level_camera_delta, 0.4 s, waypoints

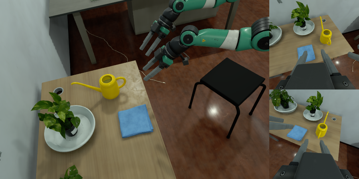R -19 673 754, -63 68 -37, -51 0 86, 42. L -19 670 606, -68 73 -2, -3 0 100, 49. Base. Camera 1681, -8 79 61, 99 10 0

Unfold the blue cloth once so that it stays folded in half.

R500599500 L500599500500500500500 B500500500
